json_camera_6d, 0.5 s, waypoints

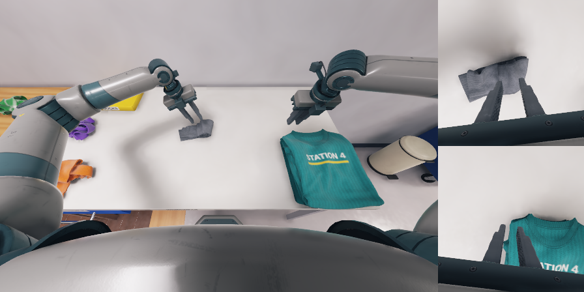R 309 -103 603, 1 31 95, 100 -1 0, 24. L -112 -133 712, 34 45 83, 92 -33 -19, 35. Base. Head 0 57. Camera 1427, 0 -54 -84
{"right": {"position": [0.309, -0.103, 0.603], "rotation": [-0.010, -0.952, 0.306, 1.000, -0.011, -0.002], "gripper": 0.024}, "left": {"position": [-0.112, -0.133, 0.712], "rotation": [-0.189, -0.827, 0.530, 0.923, -0.334, -0.192], "gripper": 0.035}, "base": [0.000, 0.000, 0.000], "head": [0.001, 1.000]}

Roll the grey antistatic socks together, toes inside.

{"right": {"position": [0.309, -0.103, 0.603], "rotation": [-0.010, -0.952, 0.305, 1.000, -0.011, -0.002], "gripper": 0.024}, "left": {"position": [-0.076, -0.139, 0.715], "rotation": [-0.129, -0.838, 0.530, 0.988, -0.064, 0.139], "gripper": 0.035}, "base": [0.000, 0.000, 0.000], "head": [-0.001, 0.999]}
